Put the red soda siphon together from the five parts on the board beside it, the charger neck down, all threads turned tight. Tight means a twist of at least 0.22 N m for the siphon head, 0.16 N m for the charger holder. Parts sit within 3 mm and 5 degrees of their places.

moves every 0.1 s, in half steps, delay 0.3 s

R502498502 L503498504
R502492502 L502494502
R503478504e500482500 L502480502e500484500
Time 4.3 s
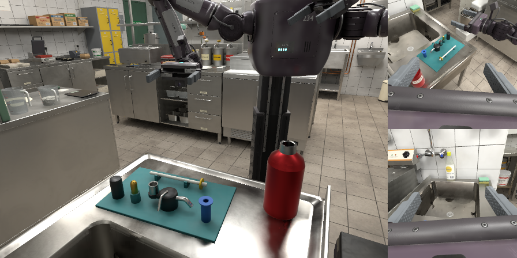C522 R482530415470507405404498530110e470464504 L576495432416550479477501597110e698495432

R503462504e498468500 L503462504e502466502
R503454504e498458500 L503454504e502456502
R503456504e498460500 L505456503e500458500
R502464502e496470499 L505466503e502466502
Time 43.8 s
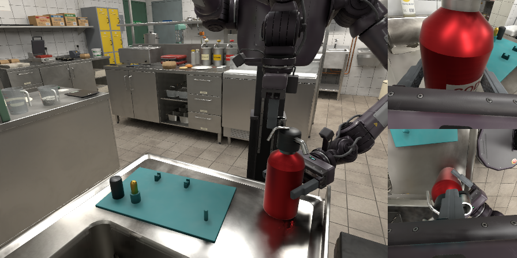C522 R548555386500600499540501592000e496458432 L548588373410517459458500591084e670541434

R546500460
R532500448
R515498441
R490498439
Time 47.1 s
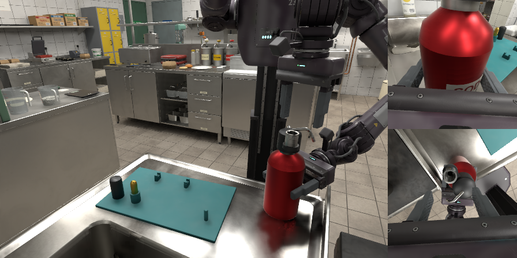C522 R555546370500600500429500571066e516447432 L548588373410517459458500591084e670541434

R495498519500398500500e497490507
R493498517500404500500e499492506
R493498517502412500500e497494505
R496498513502434500500e498496502
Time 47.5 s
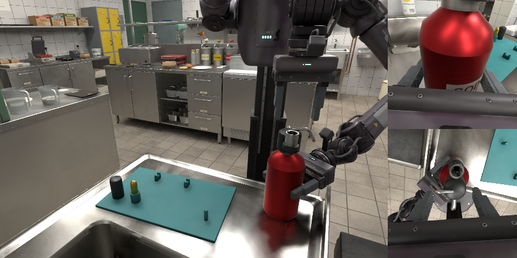C522 R554545373500600500400500498066e515443435 L548588373410517459458500591084e670541434

R497498509500460500500e498500500
R497498507500482500500e498504498
hold
hold
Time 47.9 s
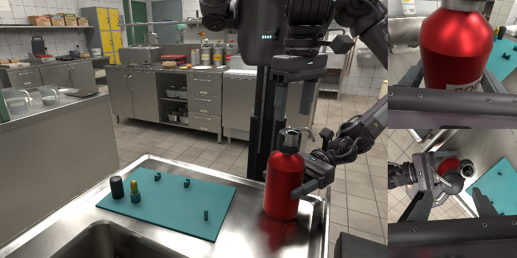C522 R553545376500600500413500450066e514442436 L548588373410517459458500591084e670541434

R500512502500506500500
R500528500500510500500
R500548500498510498500
R500558500498508498500e489550471
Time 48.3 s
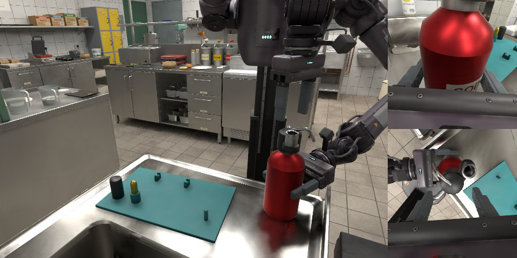C522 R553546376500600500414500450066e514443435 L548588373411517459458500591084e670541434

R498550502e494546475
R498534502500502500470e501530484
R499518504
R499506504
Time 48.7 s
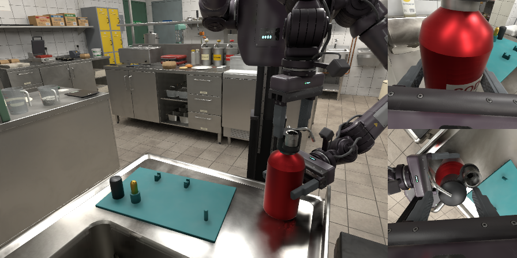C522 R553557375500600500411500455066e512451431 L548588373411517459458500591084e670541434

hold
hold
hold
hold
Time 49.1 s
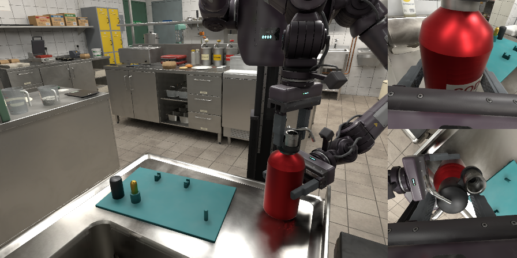C522 R553560375500600500411500455050e512453430 L548588373411517459458500591084e670541434

hold
R498498502500502500500
R498498502500514500500
R498498502500532500500
R498498502500556500500
R499500504498574500500
R499500504498582500500
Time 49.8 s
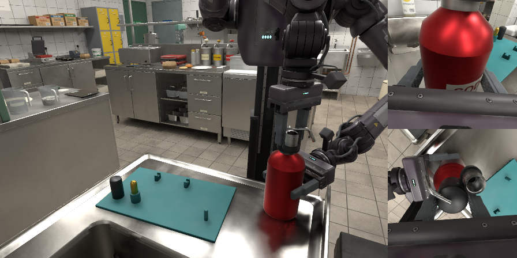C522 R553560375500600500407500462049e512454429 L548588373410517459458500591084e670541434

R498500502500584500500
R498500502500584500500
R500500502498582500500e493520495
R498500502498580500500
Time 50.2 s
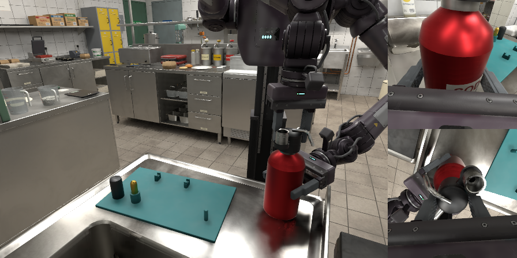C522 R553560375500600500402500517049e508459428 L548588373410517459458500591084e670541434

R498498502500574500500
R498498502500564500500
R500498502498556500500
R499500504498548500500
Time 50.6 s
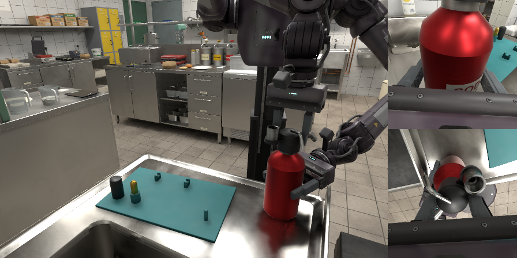C522 R553560375500600500430500571049e505463427 L548588373410517459458500591084e670541434

R498498502500540498500 L498498502500498500500
R498498502500534498500
R498498502500526500500
R498498502498516500500
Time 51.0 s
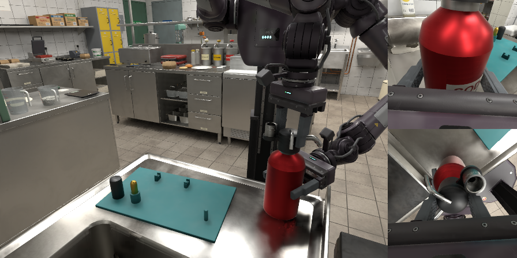C522 R553560375500600500463500593049e504466426 L548588373410517460459500591084e670540434

hold
hold
hold
hold
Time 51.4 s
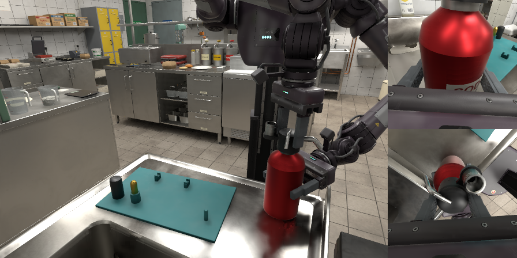C522 R553560375500600500476500597049e504467426 L548588373410517461460500592084e670540434

R500498502
R500498500
hold
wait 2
R500498502498506498513
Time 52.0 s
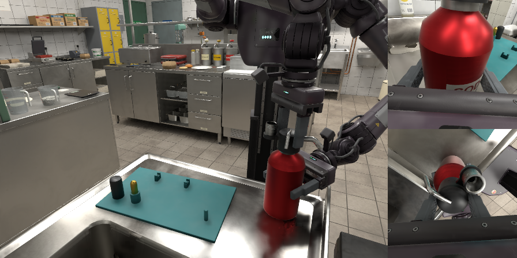C522 R553560375500600500476500597049e504467426 L548588373410517461460500592084e670540434

hold
hold
hold
hold
R498498502500502500500
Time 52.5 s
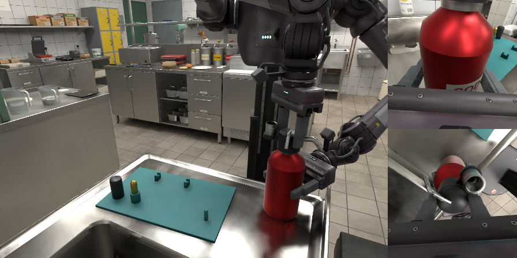C522 R553560375500600500476500597049e504467426 L548588373410517461460500592084e670540434

R497492505
R499482504
R499460504e507468507
R499434504e510446515
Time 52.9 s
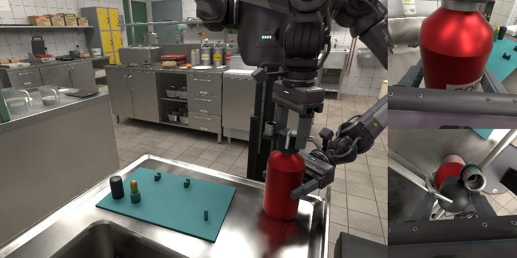C522 R553559375500600500477500597062e504467426 L548588373411517458458500591084e670541434

R483428509496496503500e503438522
R456442515493490509500e487438530
R424472522490484514500e467454534
R401508528487478518500e448476532
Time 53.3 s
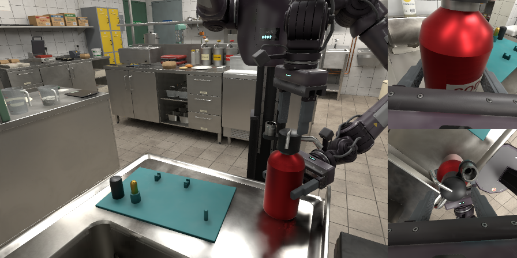C522 R552548375499600499476501597062e504457430 L548588373411517459458500591084e670541434

R389530529485474521500e442488531
R389534529485472523500
R392534531483472523493
R393534531483472521500
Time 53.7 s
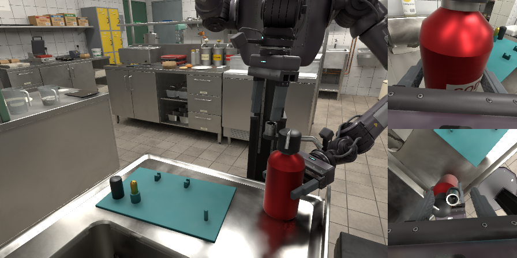C522 R533547380487598488461506592062e493449438 L548588373411517458458500591084e670541434

R393534531483474521484e425528538
R393534531483474523500e406560545
R395536529485474523492e396584559
R395540525485474521500e401596576
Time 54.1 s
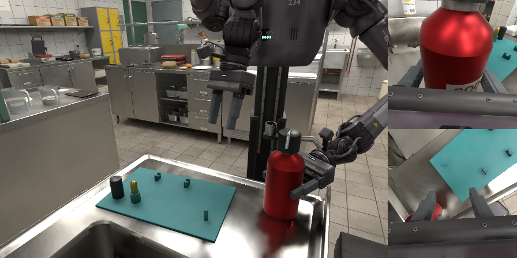C522 R509555387475593472441509580046e478451447 L548588373411517458458500591084e670541434

R400548518485476519497e413602589
R407556511485478519500e432592594
R412566504486480516500e449578591
R418576497490484514500e467570576
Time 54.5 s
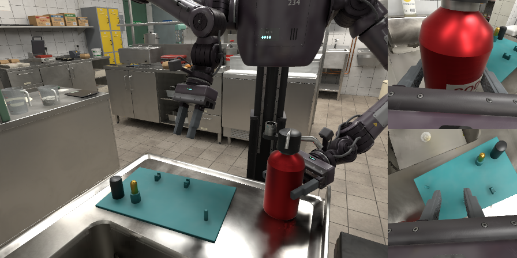C522 R486565392469585457425506566035e457471464 L548588373411517458458500591084e670541434

R426574493490486512500e481558562
R438566491491488509500e488546542
R452548491493490507500e497530521
R470530492493492505500e501516506
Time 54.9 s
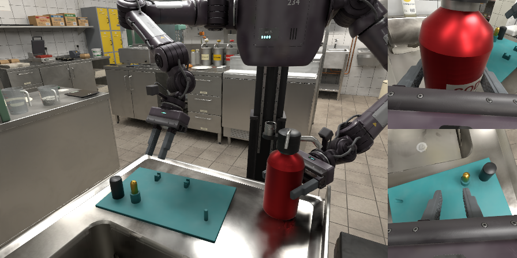C522 R468581392466577447417502556035e449486481 L548588373411517458458500591084e670541434

R487516496e500508500
hold
R502498500
hold
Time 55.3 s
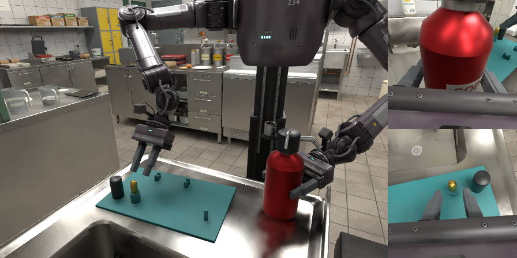C522 R459589391465574442415500552035e449491485 L548588373411517458458500591084e670541434

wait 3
R506498499
hold
R504498501
hold
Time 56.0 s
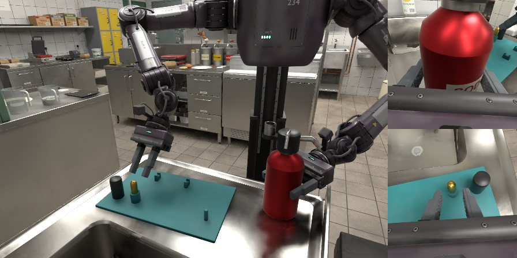C522 R460589391465574442414501552035e449491485 L548588373411517458458500591084e670541434

hold
R499504496500500502500
R495512491
R489522481
R486530478
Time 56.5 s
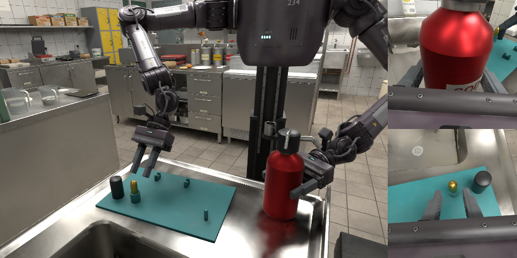C522 R460590390465574442414500552035e449491484 L548588373411517458458500591084e670541434

R489524481
R494514489
R497506494
hold
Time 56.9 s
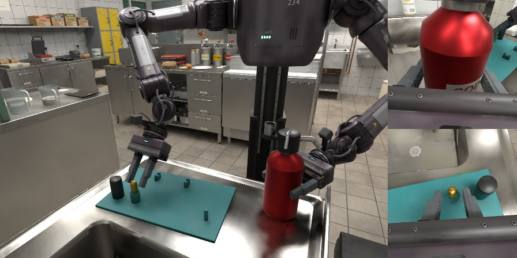C522 R457596386465573442415500552035e450493478 L548588373411517458458500591084e670541434

hold
hold
hold
hold
R501498504
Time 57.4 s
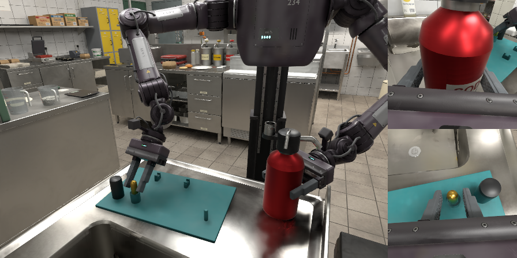C522 R456597385465573442414500552035e451494477 L548588373411517458458500591084e670541434

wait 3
R502498500500500500472
hold
hold
R500500502
hold
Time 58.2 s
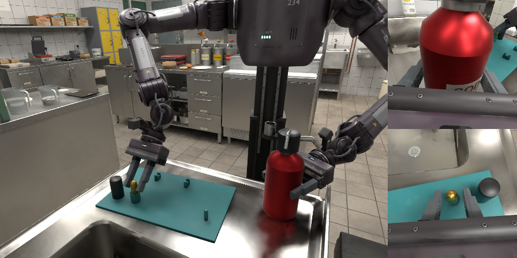C522 R456597385465574442414500552035e450494477 L548588373411517458458500591084e670541434

hold
hold
R502496502
R502484502500498500500
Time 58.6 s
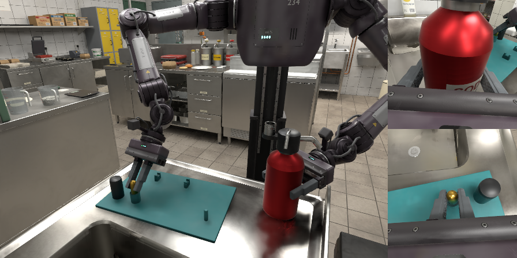C522 R456597385465574442414500552017e451494477 L548588373411517458458500591084e670541434

R502466502500496500500
R502438502500494500500
R504412499500492500500
R504392499500490500500
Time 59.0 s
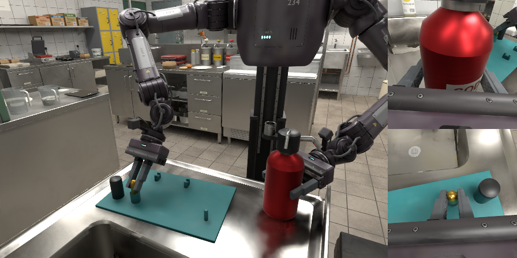C522 R456595385465574442414500551016e450492479 L548588373411517459458500591084e670541434

R504382501500488502500
R506378501500488500500
R510378498500488500500e496472529
R532384497500484500500
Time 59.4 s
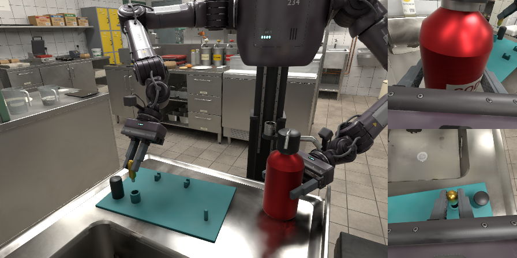C522 R456575385469573439411500545016e448487491 L548588373411517459458500591084e670541434

R558396497500482500500
R587420497502482502500
R608446493502480502500
R622468493500480500500
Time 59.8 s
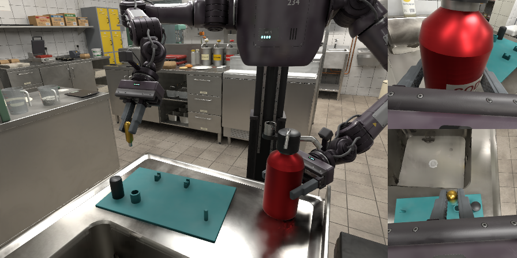C522 R461549384477573436406500535016e448482497 L548588373411517458458500591084e670541434

R627480494500482500500e513472427
R627484494500482500500e518466422
R627484494500480500500e525468417
R627484496500480500500e533470414
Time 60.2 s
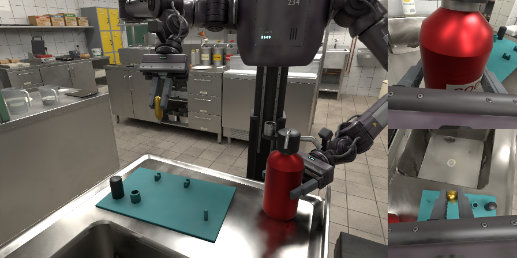C522 R485539382486574434402499521016e449477484 L548588373411517458458500591084e670541434

R625484497500482500500e541474411
R625484495500482498500e551472411
R623488495500480498500
R611496497500482500500
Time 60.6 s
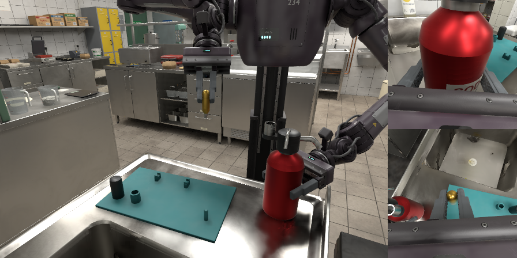C522 R512535380495574432400499506016e456470465 L548588373411517459458500591084e670541434

R593506500500486500500
R561516501
R529520502
R507514503
